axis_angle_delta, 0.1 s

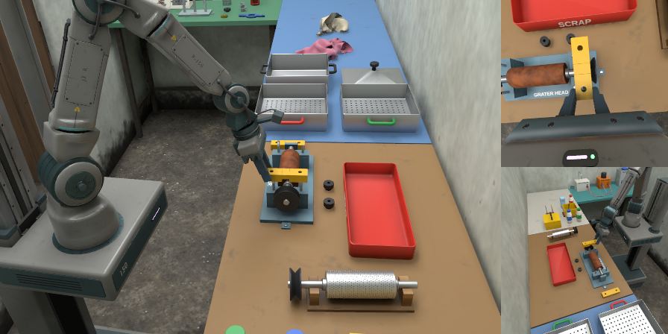R 454 225 982, 34 3 -94, 8 -100 -1, 29. Camera 646 -730 1647, -20 81 -55, 98 20 -5

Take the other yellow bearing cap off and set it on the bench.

position: -0.1 -4.9 0.2; rotation: -0.07 -0.98 0.17 0.1; gripper: 0.0
